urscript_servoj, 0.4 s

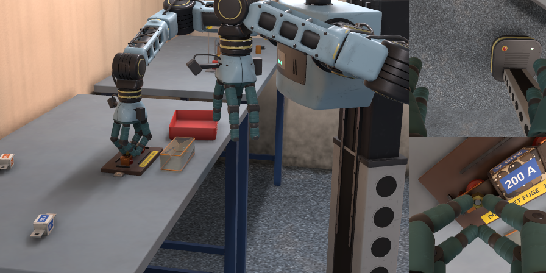R joints 94 33 -110 92 93 -72 -151, 495 -133 902, 0 0 -100, -87 -49 0, 8, tips 18 -12 130, 19 12 130, -19 6 128, -19 -6 128. L joints 103 86 -80 121 -77 109 -53, 362 360 1106, 0 0 -100, 0 -100 0, 112, tips 19 66 131, 19 -66 131, -19 -66 131, -19 66 131. Torso joints 720. Base. Camera 710 1543 1466, -23 -93 -30, -97 24 0
servoj([1.6425, 0.5817, -1.9220, 1.6105, 1.6158, -1.2531, -2.6373]) # right
rq_move(237) # right
set_thumb([0.018, -0.012, 0.130]) # right
set_index([0.019, 0.012, 0.130]) # right
set_middle([-0.019, 0.006, 0.128]) # right
set_ring([-0.019, -0.006, 0.128]) # right
servoj([1.7969, 1.5058, -1.4010, 2.1103, -1.3483, 1.8999, -0.9282]) # left
rq_move(0) # left
set_thumb([0.019, 0.066, 0.131]) # left
set_index([0.019, -0.066, 0.131]) # left
set_middle([-0.019, -0.066, 0.131]) # left
set_ring([-0.019, 0.066, 0.131]) # left
set_torso([0.720])
set_base([0.000, 0.000, 0.0000])

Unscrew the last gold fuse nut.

servoj([1.6401, 0.5933, -1.9168, 1.6270, 1.6072, -1.2578, -2.7424]) # right
rq_move(255) # right
set_thumb([0.018, -0.002, 0.126]) # right
set_index([0.019, -0.002, 0.124]) # right
set_middle([-0.019, -0.002, 0.124]) # right
set_ring([-0.019, 0.003, 0.124]) # right
servoj([1.7969, 1.5067, -1.4008, 2.1119, -1.3481, 1.8995, -0.9275]) # left
set_base([0.000, 0.000, -0.0002])
